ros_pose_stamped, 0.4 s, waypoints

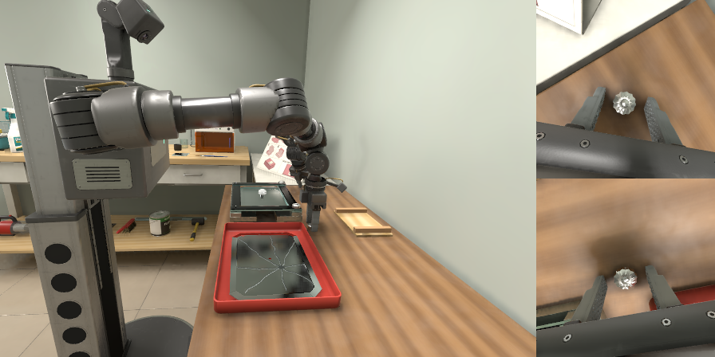R 607 -89 14, 0 0 -100, -12 -99 0, 53. L 736 319 15, 39 31 -87, 62 -78 0, 54. Base. Camera 293 -803 366, 21 94 -26, 98 -21 4
right_pose: {position: {x: 0.6067, y: -0.0887, z: 0.0136}, orientation: {x: 0.998, y: -0.059, z: 0.000, w: 0.000}}
right_gripper: {position: 0.0534}
left_pose: {position: {x: 0.7360, y: 0.3186, z: 0.0154}, orientation: {x: -0.912, y: -0.317, z: -0.245, w: 0.084}}
left_gripper: {position: 0.0544}
base: {forward: 0.0000, left: 0.0000, turn_left: 0.000}

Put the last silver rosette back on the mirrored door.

right_pose: {position: {x: 0.6069, y: -0.0887, z: 0.0134}, orientation: {x: 0.998, y: -0.060, z: 0.000, w: 0.001}}
right_gripper: {position: 0.0000}
left_pose: {position: {x: 0.7358, y: 0.3192, z: 0.0151}, orientation: {x: -0.912, y: -0.319, z: -0.244, w: 0.085}}
left_gripper: {position: 0.0005}
